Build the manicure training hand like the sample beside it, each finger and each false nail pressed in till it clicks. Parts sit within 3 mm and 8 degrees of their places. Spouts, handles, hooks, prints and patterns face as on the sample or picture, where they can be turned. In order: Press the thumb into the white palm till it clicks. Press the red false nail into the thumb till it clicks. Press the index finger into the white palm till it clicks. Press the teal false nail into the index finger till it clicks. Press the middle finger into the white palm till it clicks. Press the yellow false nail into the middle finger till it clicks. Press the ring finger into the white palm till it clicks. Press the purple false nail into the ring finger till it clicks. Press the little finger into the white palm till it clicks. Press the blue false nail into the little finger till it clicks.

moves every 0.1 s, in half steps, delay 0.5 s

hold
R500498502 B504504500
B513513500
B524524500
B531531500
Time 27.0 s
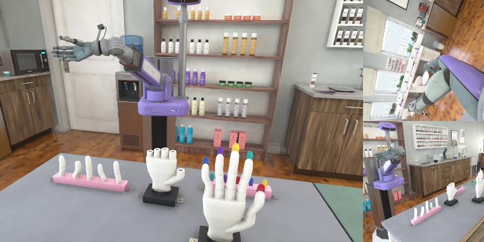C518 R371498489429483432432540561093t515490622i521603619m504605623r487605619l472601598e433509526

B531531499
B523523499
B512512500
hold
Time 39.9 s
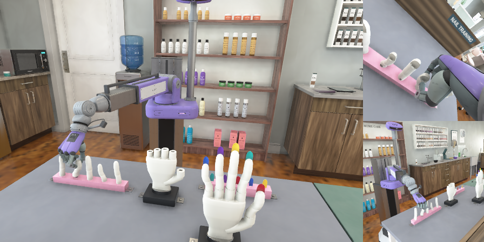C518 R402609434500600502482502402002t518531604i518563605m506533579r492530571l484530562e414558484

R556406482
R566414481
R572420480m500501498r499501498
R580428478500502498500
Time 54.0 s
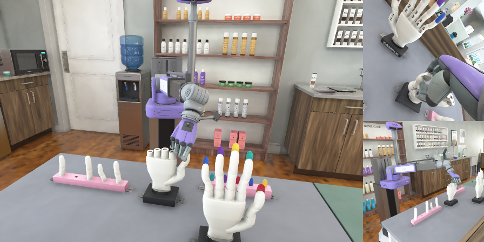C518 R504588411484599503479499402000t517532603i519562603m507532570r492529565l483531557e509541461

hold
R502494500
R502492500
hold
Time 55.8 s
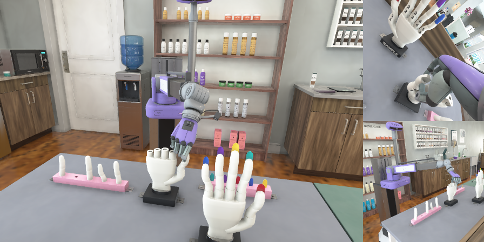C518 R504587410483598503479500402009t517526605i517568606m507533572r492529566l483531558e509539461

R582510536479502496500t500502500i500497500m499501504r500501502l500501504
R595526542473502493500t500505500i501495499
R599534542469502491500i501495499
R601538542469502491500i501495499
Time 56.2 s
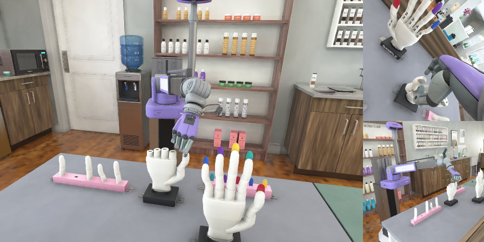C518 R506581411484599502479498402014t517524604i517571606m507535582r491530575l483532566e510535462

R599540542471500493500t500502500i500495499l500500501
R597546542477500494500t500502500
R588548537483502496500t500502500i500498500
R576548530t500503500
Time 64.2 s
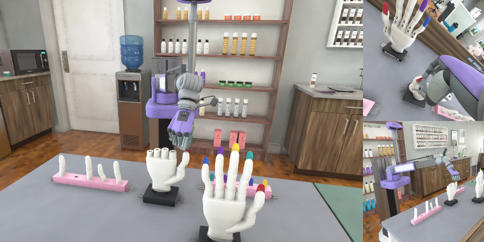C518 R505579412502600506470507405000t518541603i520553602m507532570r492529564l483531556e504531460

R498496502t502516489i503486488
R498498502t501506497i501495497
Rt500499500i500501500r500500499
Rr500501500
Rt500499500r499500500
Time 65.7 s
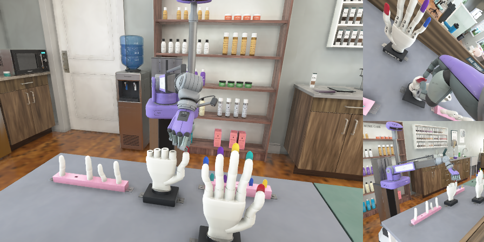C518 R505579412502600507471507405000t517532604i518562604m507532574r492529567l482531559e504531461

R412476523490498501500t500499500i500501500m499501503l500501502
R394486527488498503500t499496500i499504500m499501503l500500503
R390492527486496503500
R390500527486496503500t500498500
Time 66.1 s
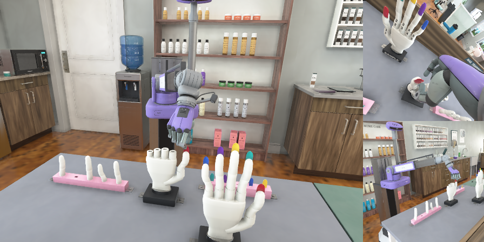C518 R503575412502600506471506405005t517529604i518566605m507534582r491531577l482532568e500526462

R392504529484496504500
R390506529484496504500
R392508527484496506500
R390512527484496506500
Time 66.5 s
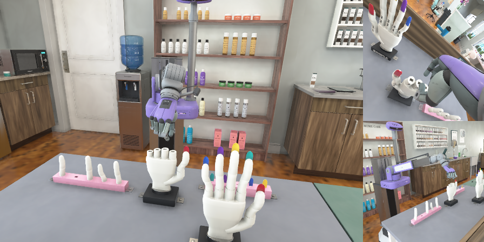C518 R488571416501600500472500404008t517528604i518567605m506536586r491531578l482532570e489525468

R390514527482496504500
R392514527482496504500
R392518527484496504500
R394520527486496503500
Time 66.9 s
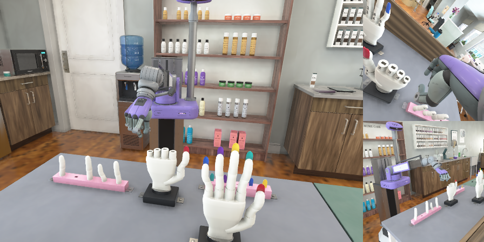C518 R465571421499599489476489404011t517526604i517569605m506536587r491531579l482532570e470529478

R392520527488498503500
R394522527490498503500
R394524527490498503500
R396528527
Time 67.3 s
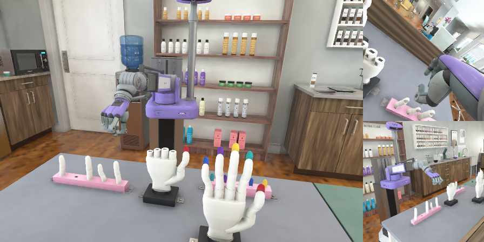C518 R443574425497597478479478405011t517526604i517569605m506536587r491531579l482532570e452535488

R398530527
R400534524
R400540524
R414542521
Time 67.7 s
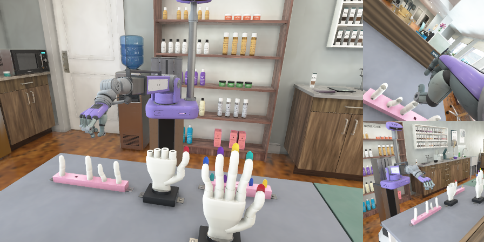C518 R422579430495595470482469407011t517526604i517569605m506536587r491531579l482532570e434542496

R433542517
R459536512
R479530508
R492516503
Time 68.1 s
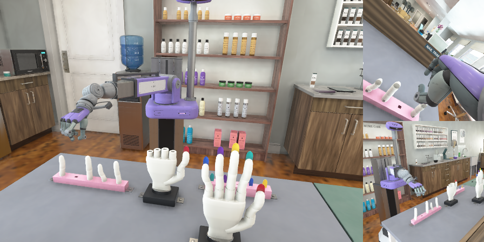C518 R398586436495594467483467407011t517526604i517569605m506536587r491531579l482532570e412550501

hold
hold
R502498502
hold
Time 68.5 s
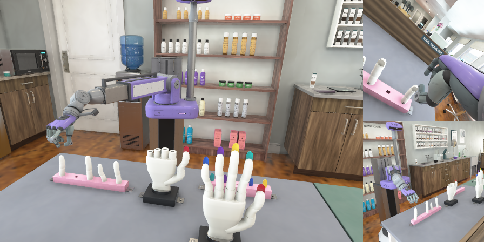C518 R386594439495594467483467407011t517526604i517569605m506536587r491531579l482532570e404555502

hold
hold
R502500500
hold
hold
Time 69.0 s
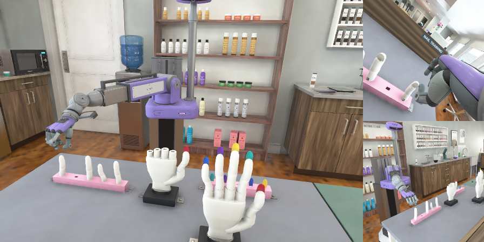C518 R385596439495594467483467407011t517526604i517569605m506536587r491531579l482532570e403557502

hold
R502504496506500499500
R499512492514500499500
R499520490524500496500
R499524490532500495500
R497524492534500495500
R498524496534500495500
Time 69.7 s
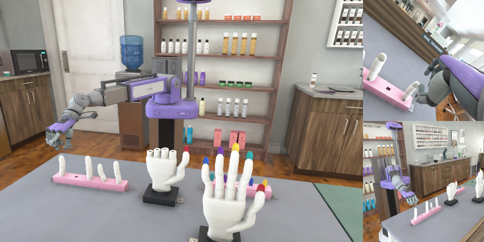C518 R385596439495594467483467407011t517526604i517569605m506536587r491531579l482532570e403557502

R500522500528500495500
R500522502520500498500t500502500i500498500
R500520502t500505500i501495499
R500518500
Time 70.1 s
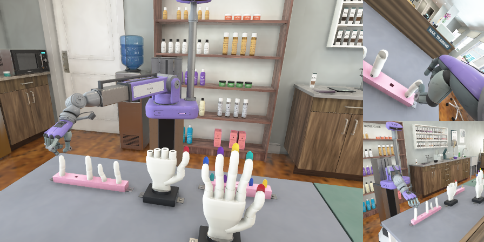C518 R385600437497598482482481403011t517526604i517569605m506536587r491531579l482532570e402556495

Ri501495499
R500502502i500495499
Rt500501500
Rt500499500i500500501
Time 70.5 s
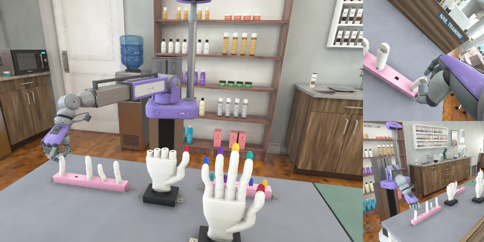C518 R385606438500600501482501402011t517527604i517569605m506536587r491531579l482532570e400555486

Rt500500499i500499499m500500499r500500498
Rt501503498i501496498m501499496r500499496l501500497
Rt501505498i501494497m501498496l502499496
Rm500498496r500499496
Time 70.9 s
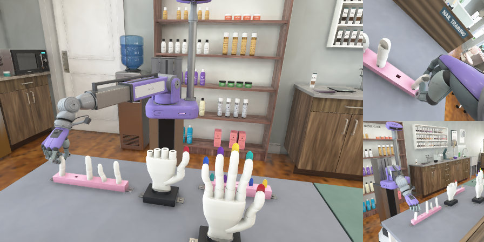C518 R385608438500600502482502402003t517531604i518563604m506536586r491531579l482532570e400557486

Rt500506498i501493497m500498496r500499496l502499496
R500492500m500498496r500499496l501499496
R500482500m500499496r500499496l501499496
R502466500m500499496r500499496l501499496
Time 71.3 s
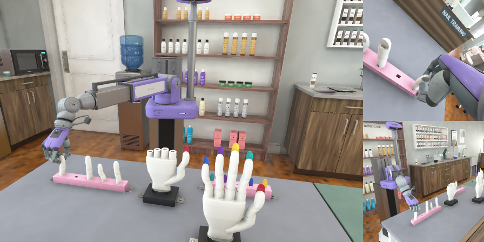C518 R385608438500600502482502402003t518531603i518562604m506536585r491531578l482532570e400557486

R506448501m500499496r500499496
R518430498m500499496r500499496l500500498
R538414494500500498500m500499496r500499496
R559410488
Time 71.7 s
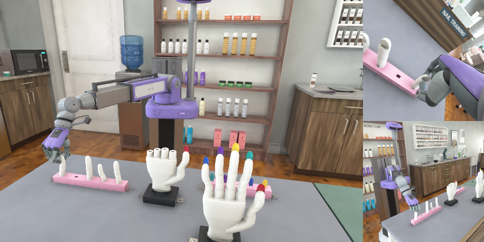C518 R385608438500600502482502402000t518533604i518561604m507533580r492530573l484530564e400556486

R575414484m500500497r500500496l500501499
R585422483
R591430483
R594436480m500501498r500500497l501501499
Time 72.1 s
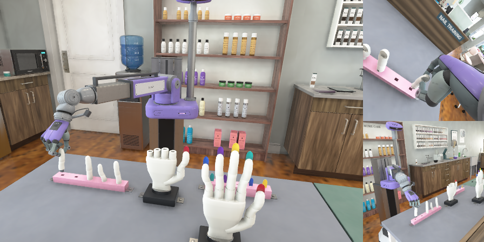C518 R386598437500600502482502402000t518533604i518561604m507532575r492529569l484529560e401548486

R598442478502502498500
R602446477
R602450477
R602454479
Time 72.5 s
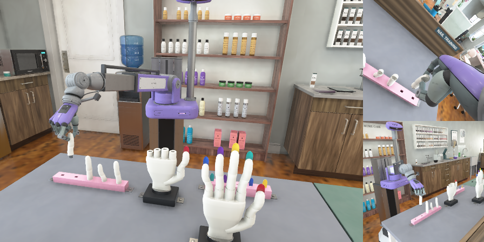C518 R403579434501600502482502402000t518533604i518562604m507532571r492528566l483530557e417531483

R602456479
R604460479500500498500
R606462477
R606464477
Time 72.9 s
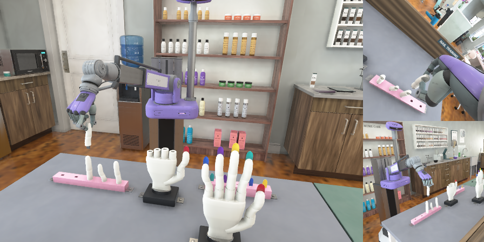C518 R423568429501600503481503402000t518533604i518562604m507532569r492528564l483531556e434521478

R606468477
R608472477500502498500
R610476477
R610480479
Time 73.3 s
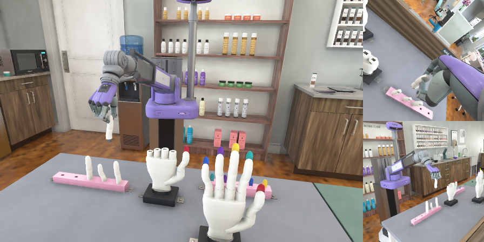C518 R442560425501600503481503402000t518533604i518562604m507532569r492528564l483531556e448516475

R608486479
R602496479
R587508481
R563516487500500498500
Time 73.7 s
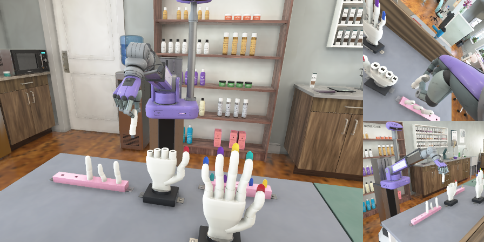C518 R464554420502600503480503402000t518533604i518562604m507532569r492528564l483531556e466510470

R536520494
R514518499
hold
hold
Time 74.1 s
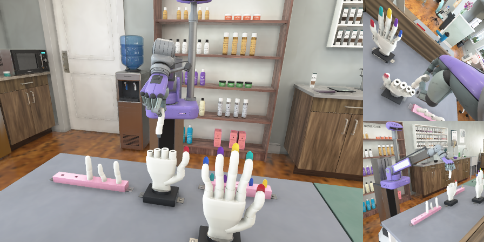C518 R486551415502600503480504402000t518533604i518562604m507532569r492528564l483531556e485508465

R498498502
hold
hold
hold
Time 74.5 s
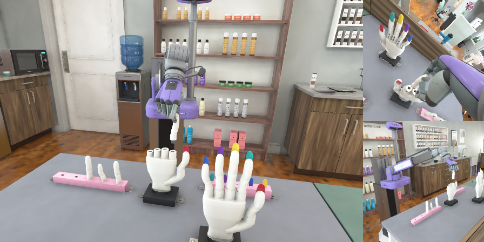C518 R496556413502600503480504402000t518533604i518562604m507532569r492528564l483531556e493511463

R496496502
R494496505
hold
R496498502
Rt499505496l500500501
hold
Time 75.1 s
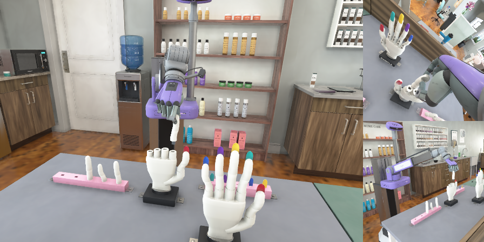C518 R496556413503600503480504402000t518533604i518562604m507532569r492528564l483531556e493512463

R498500502
R498508502
R500518500502500500500
R500526500
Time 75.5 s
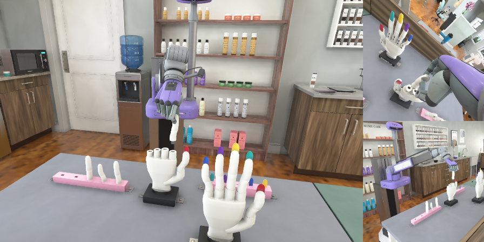C518 R495556413503600503480504402000t518533604i518562604m507532569r492528564l483531556e493512463

R498526500
R498520500
R498512500
R498510502
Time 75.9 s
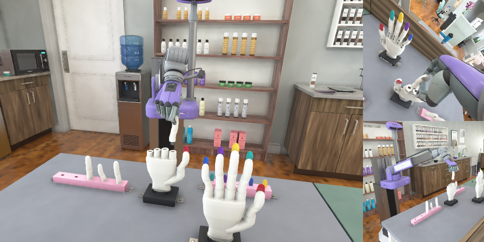C518 R495557413503600503480504402000t517533604i518562604m507532569r492528564l483531556e493512463

R498508504
hold
hold
hold
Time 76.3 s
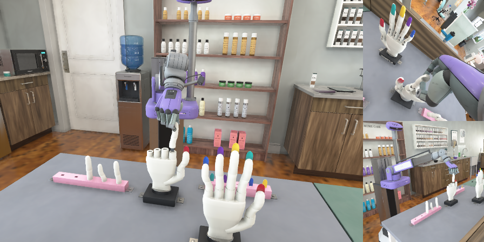C518 R495563412503600504480505402000t517533604i518562604m507532569r492528564l483531556e493517463

R498506500500508500500t501508495i502490495m500500501r500501499
R498514500500516500500t501510494i502488494
R498516502
R498512502500506500500
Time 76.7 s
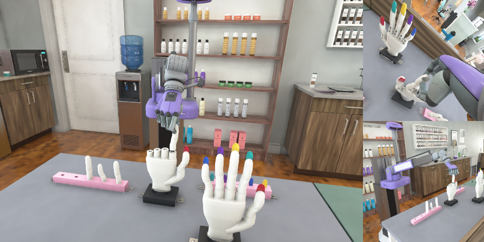C518 R496564413503600504480505402000t517533604i518562604m507532569r492528564l483531556e493518463

R498512502i502489494
R498514502
R498518500
R498520500
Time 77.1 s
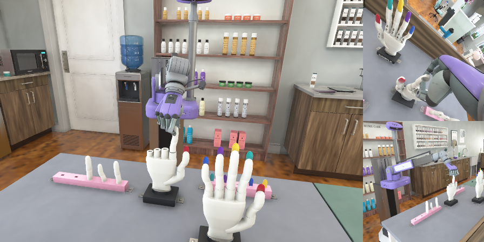C518 R496566412503600504473505404000t517533604i518561604m507532570r492529564l483531557e494520462

hold
hold
R498512500
R498504500
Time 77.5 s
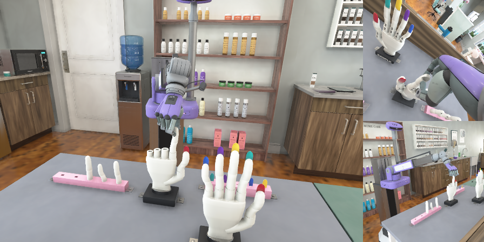C518 R496567413503600503472504404000t517534603i519561603m507532570r492529564l483531557e495521463

R498498500
R498494500
R498492500
hold
hold
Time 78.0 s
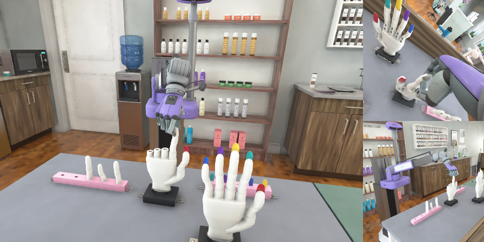C518 R496567413503600503472504404000t517534603i519562603m507532570r492529564l483531557e495521463

R498496500t501508496i502491495
R498498500t500503499i500497499
Rt500500499i500501500r500500499
Rt500499500r500500499
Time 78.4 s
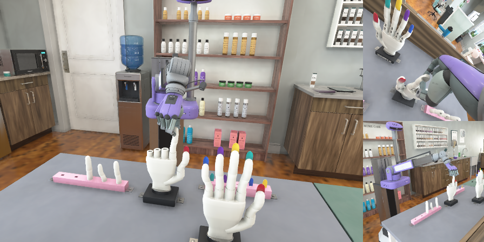C518 R496566413503600504472505404000t517534604i518562604m507532570r492529564l483531557e495520463

Ri500501500r499500500
Rt500499500i500501500r499500500
Rt500497499i499503500r500501500
R498496502t500493500i499506500m500501505r500500503l500500504
R498482502t499492501m500502510r500501505l500500505
R498466504t500496499m500502511r499501506l500500506
R505458508498500500500t500500499m499502510r499501506l500501508
R517462512496500500500m500501503r499502505l500501505
R539482524490500503500m500501503r500501503l500502504
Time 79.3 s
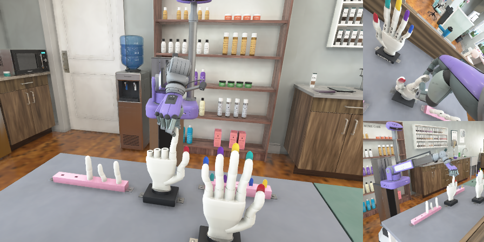C518 R496566412503600504472505404002t517531605i518564605m507532570r492529565l483531557e495520462

R560506538486500505500t500502500i500498500m500502504r500501504l500501505
R575536547481498506500t501505500i501495500r500500503
R583556548477498506500
R579570546475500509500i500495500l500500502
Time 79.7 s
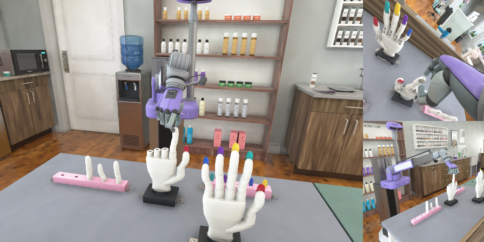C518 R496560413503600503472504404012t517525604i517570605m506535583r491530573l482531565e496515464

R573578543473500509500t500502500i500497499
R564586540475500507500t500502500
R558594536479498506500t499502500
R547598529484498504500t500500499i500498499m500500499
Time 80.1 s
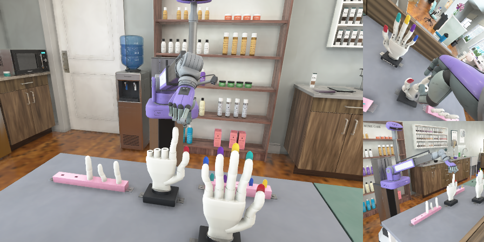C518 R507562419500600495472495404010t517527604i518568605m507536586r491532578l482532569e506519473

R539600524490500503500t500503498i501494498m500499497r500499496l501500498
R526590515t500499500i500500501m499500500r500500499l501500500
R515576510t500504499i500497499m500499499r500499498l501500499
R505556506t500500501i499503501m500500502r500500501l500501502
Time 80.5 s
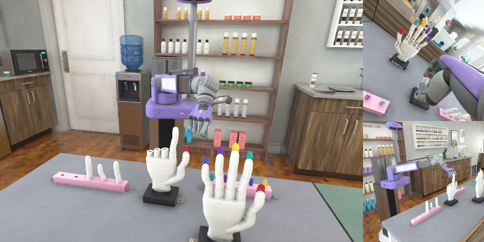C518 R522578426494597476473476407003t518531604i518563604m506537587r491532578l482532570e520539489

R500534504
R498514502
hold
R498498500
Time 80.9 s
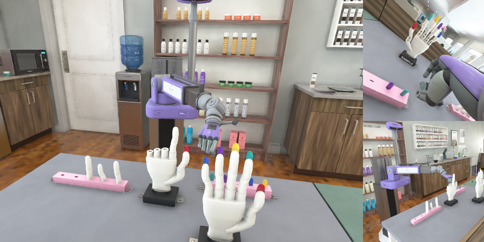C518 R531598431491595469474467409000t517533603i519560603m506536585r491531577l482532569e528558496

hold
hold
hold
R498502498506500497500
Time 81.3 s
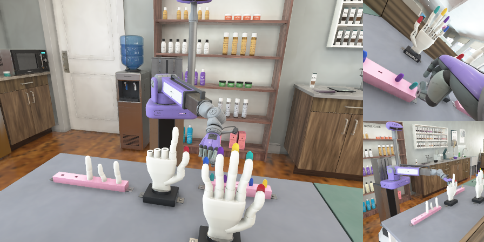C518 R532606432491595469474468409000t517534604i518562604m506536587r491531578l482532570e529565496

R495506494512500497500
R495512490521500494500
R495514488531500491500
R495516490535500490500
R497516494535500490500
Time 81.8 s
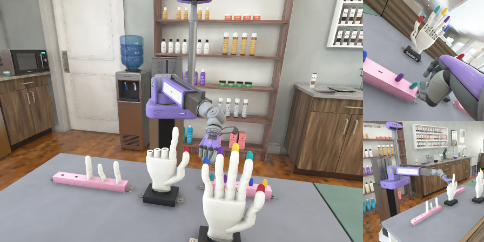C518 R532607431492595470474469408001t518533604i518562604m506536587r491531578l482533570e528565495

R498516498529500491500
R498514500521500492500t500501500i500499500
R498514502514500497500t500505500i501496499
R498514500
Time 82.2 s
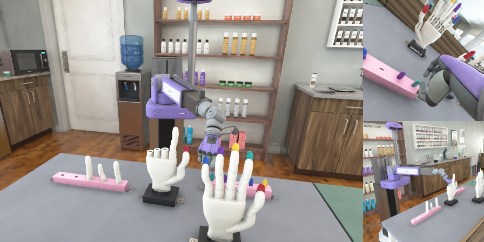C518 R531610430496599486473485405001t518533604i518562604m506536587r491531578l482533570e527563489

R498510500502502500500i501496499
Ri500496499
Rt500501500i500496499
Rt500502500i500496499
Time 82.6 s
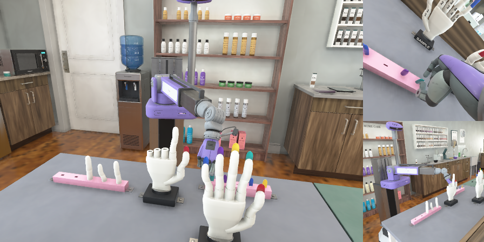C518 R532613430502600504473505404000t518534604i518562604m506536587r491531578l482533570e525560480

Rt500503500
Rt501502498i501497498m500500499r500500499
Rt501510492i502490493m500499497r500499496l501499497
Rt503518486i504484487m500498496
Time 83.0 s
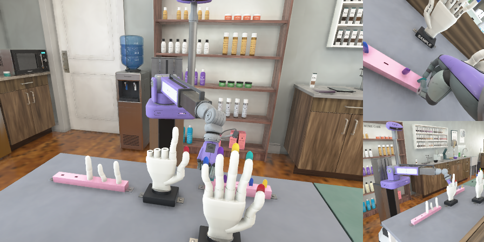C518 R532615430502600506472506404000t518539604i519556603m506536587r491531578l482533570e526562478

Rt503519486i504483486m500498496r500499496l502499496
R498490502t503520486i504483486m500498496r500499496l502500496
R498478502m500498496r500499496l502500496
R494456501t503520485m500499496r500499496l501499496
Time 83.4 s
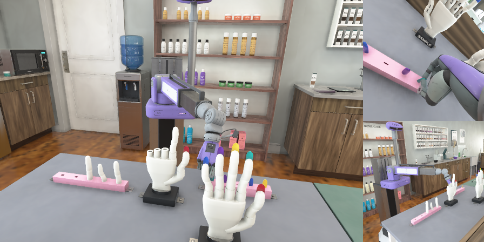C518 R532615430502600506472506404000t518540603i520554602m506536586r491531578l482532570e526562478

R490432499m500499496r500499496l501499496
R481410494i505482485m500499496r500499496l500499496
R473396491m500499496r500499496
R464390486m500499496r500499496l500500498
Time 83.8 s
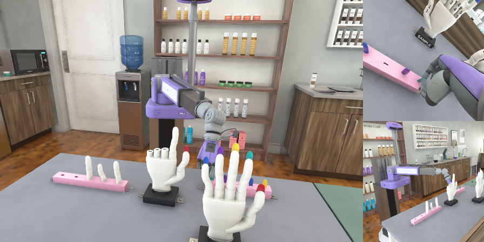C518 R532614430502600506472506404000t517541603i520553602m506534582r492530574l483531565e526561478

R456392482t504520484m500499496r500500496l501501498
R450396479
R445398478m500500497r500500497
R439400474500500498500
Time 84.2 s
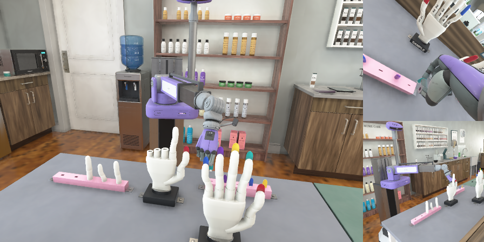C518 R528597429502600506472506404000t517541603i520553602m507532576r492529569l483530559e523546477

R439404474
R433406473m500501498r500501497
R431410471
R433424473
